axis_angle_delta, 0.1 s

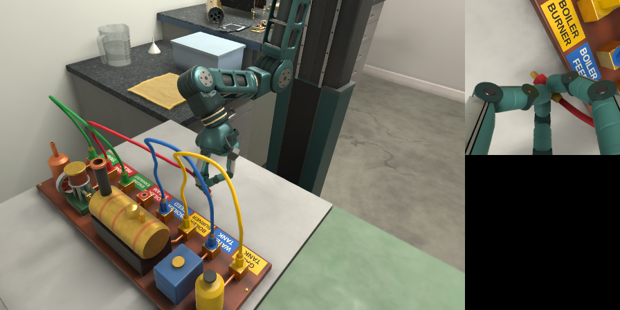R 430 61 66, 32 9 -94, 57 -81 12, 2, tips 0 1 142, 12 7 150, -12 7 150. Base. Camera 806 468 581, -59 -53 -61, -69 72 5

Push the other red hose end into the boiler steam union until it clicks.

position: 2.0 -3.9 0.5; rotation: -0.77 -0.60 0.21 10.0; gripper: 1.7; thumb: 0.0 -0.1 0.2; index: -3.5 -1.5 -3.0; middle: 3.6 -1.6 -3.2
base: 0.0 0.0 0.0
